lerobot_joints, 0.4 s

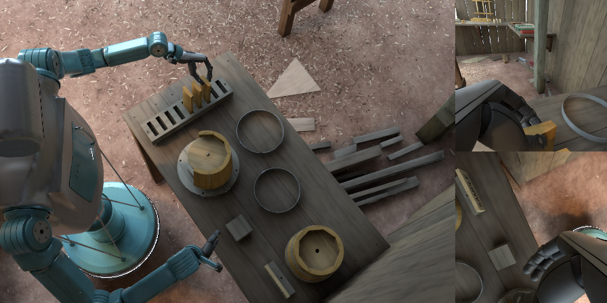R joints 29 40 -21 104 60 -86 156, 505 -230 231, 55 72 -42, -26 -33 -91, 29, tips 15 24 124, 21 69 125, 4 69 125. L joints 5 31 9 94 49 -52 36, 508 371 155, 31 -60 -74, -86 -51 6, 11, tips 15 -33 124, 21 -59 125, 4 -59 125. Torso joints 426. Base. Camera 498 -487 1683, 4 35 -94, 100 -8 2
{"right_j1.pos": 28.7, "right_j2.pos": 40.1, "right_j3.pos": -20.7, "right_j4.pos": 104.2, "right_j5.pos": 60.4, "right_j6.pos": -86.1, "right_j7.pos": 156.0, "right_grip.pos": 31, "right_thumb_x.pos": 15.1, "right_thumb_y.pos": 24.3, "right_thumb_z.pos": 124.1, "right_index_x.pos": 21.3, "right_index_y.pos": 68.8, "right_index_z.pos": 125.3, "right_middle_x.pos": 4.1, "right_middle_y.pos": 68.7, "right_middle_z.pos": 125.0, "left_j1.pos": 5.2, "left_j2.pos": 31.2, "left_j3.pos": 8.9, "left_j4.pos": 93.7, "left_j5.pos": 49.0, "left_j6.pos": -51.8, "left_j7.pos": 36.2, "left_grip.pos": 11, "left_thumb_x.pos": 15.4, "left_thumb_y.pos": -33.1, "left_thumb_z.pos": 124.0, "left_index_x.pos": 20.8, "left_index_y.pos": -58.9, "left_index_z.pos": 124.9, "left_middle_x.pos": 4.4, "left_middle_y.pos": -58.9, "left_middle_z.pos": 125.3, "t1.pos": 426.2, "forward.pos": 0.0, "left.pos": 0.0, "turn_left.pos": 0.0}

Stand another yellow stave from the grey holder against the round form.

{"right_j1.pos": 28.7, "right_j2.pos": 40.1, "right_j3.pos": -20.6, "right_j4.pos": 104.2, "right_j5.pos": 60.4, "right_j6.pos": -86.1, "right_j7.pos": 156.0, "right_grip.pos": 31, "right_thumb_x.pos": 15.1, "right_thumb_y.pos": 23.8, "right_thumb_z.pos": 124.6, "right_index_x.pos": 21.6, "right_index_y.pos": 69.3, "right_index_z.pos": 125.2, "right_middle_x.pos": 4.1, "right_middle_y.pos": 68.6, "right_middle_z.pos": 124.9, "left_j1.pos": 5.5, "left_j2.pos": 32.3, "left_j3.pos": 9.7, "left_j4.pos": 97.1, "left_j5.pos": 48.5, "left_j6.pos": -55.0, "left_j7.pos": 39.0, "left_grip.pos": 0, "left_thumb_x.pos": 17.1, "left_thumb_y.pos": -48.1, "left_thumb_z.pos": 119.4, "left_index_x.pos": 20.8, "left_index_y.pos": -48.9, "left_index_z.pos": 121.2, "left_middle_x.pos": 4.8, "left_middle_y.pos": -52.9, "left_middle_z.pos": 122.6, "t1.pos": 426.2, "forward.pos": 0.0, "left.pos": 0.0, "turn_left.pos": 0.0}
